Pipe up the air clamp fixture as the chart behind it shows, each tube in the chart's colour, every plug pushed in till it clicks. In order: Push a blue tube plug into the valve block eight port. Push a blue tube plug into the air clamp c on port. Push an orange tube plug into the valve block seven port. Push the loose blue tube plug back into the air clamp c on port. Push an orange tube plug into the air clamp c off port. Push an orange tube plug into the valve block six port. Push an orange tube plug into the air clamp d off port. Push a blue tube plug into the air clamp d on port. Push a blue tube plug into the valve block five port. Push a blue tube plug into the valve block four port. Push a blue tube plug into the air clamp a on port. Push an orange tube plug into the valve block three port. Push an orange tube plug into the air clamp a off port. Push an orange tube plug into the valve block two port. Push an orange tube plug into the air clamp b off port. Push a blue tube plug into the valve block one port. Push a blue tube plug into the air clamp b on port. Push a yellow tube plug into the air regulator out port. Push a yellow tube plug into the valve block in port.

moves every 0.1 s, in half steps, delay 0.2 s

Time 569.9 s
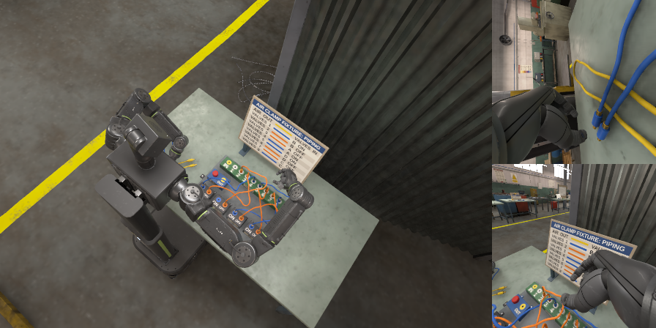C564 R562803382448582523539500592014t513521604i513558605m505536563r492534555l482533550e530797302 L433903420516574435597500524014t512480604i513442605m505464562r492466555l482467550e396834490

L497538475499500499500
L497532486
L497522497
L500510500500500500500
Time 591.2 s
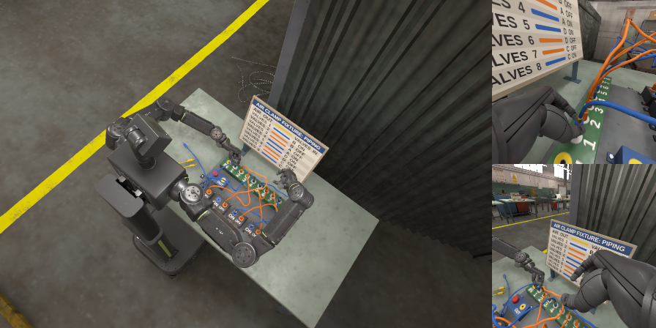C564 R562803382448582523539500592014t513521604i513558605m505536563r492534555l482533550e529797302 L523891436510569429401502488003t513472605i513451605m506462553r491464547l482465543e428835480

L496506499
hold
L496502499
hold
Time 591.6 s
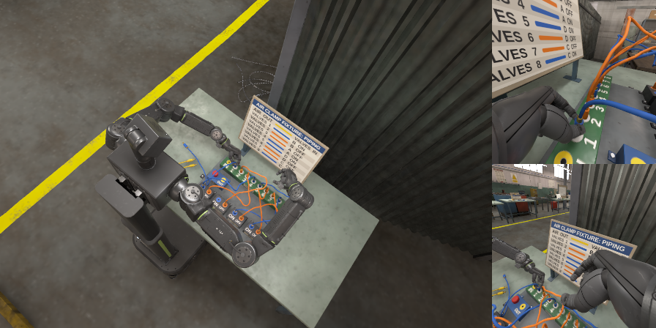C564 R562803382448582523539500592014t513521604i513558605m505536563r492534555l482533550e529797302 L523892436510569429401502488003t513472605i513451605m506462553r491464547l482465543e428836479

hold
L500502503494508503500t503472487
L500504503490516504500
L500508503489516503500
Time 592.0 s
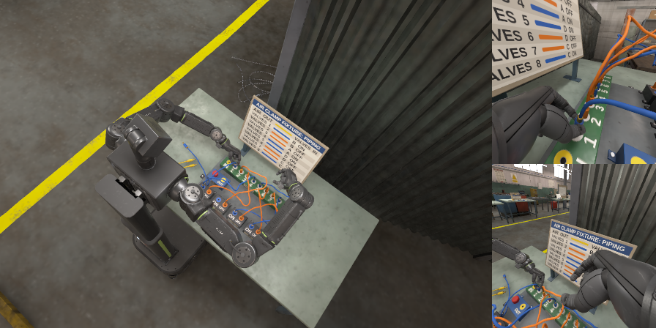C564 R562803382448582523539500592014t513521604i513558605m505536563r492534555l482533550e529797302 L523892436510569429401502488003t513472605i513451605m506462553r491464547l482465543e428836479

L496514502
L494518500
L494520500499502501500
L494522500
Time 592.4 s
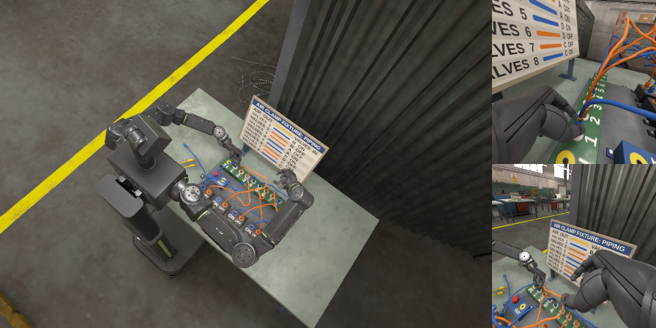C564 R562803382448582523539500592014t513521604i513558605m505536563r492534555l482533550e529797302 L524893437503566425400500495003t514472605i513451605m506462553r491464547l482465543e429841476

L496524499
L496522499
L496516499
hold
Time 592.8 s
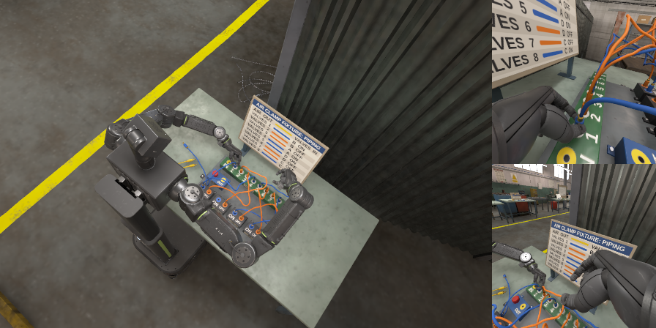C564 R562803382448582523539499592014t513521604i513558605m505536563r492534555l482533550e529797302 L523895437503565424400500496003t515472604i514451605m506462553r491464547l482465543e429843474

hold
L496500499
L496490499
L496490499
L496492499
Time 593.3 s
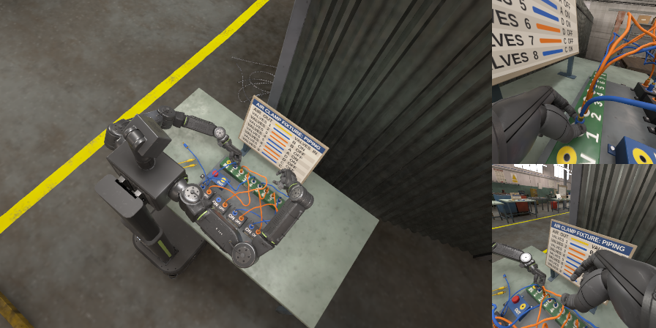C564 R562803382448582523539500592014t513521604i513558605m505536563r492534555l482533550e530797302 L524896437503565424400500496003t516472604i514451605m506462553r491464547l482465543e429843474

hold
hold
hold
Lt504472487
